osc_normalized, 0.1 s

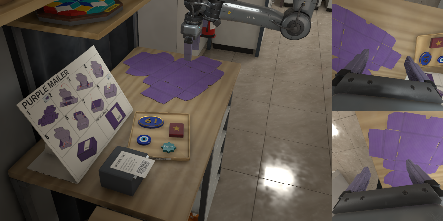R 462 -44 198, 0 0 -100, 0 100 0, 94. L 421 255 210, 0 0 -100, 0 100 0, 94. Base. Camera 104 1412 771, 28 -76 -58, -94 -35 1

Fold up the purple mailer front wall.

[0.000, 0.000, 0.000, 0.000, 0.000, 0.000, -1.00, 0.000, 0.000, 0.000, 0.000, 0.000, 0.000, -1.00, -0.010, 0.098, -0.037]
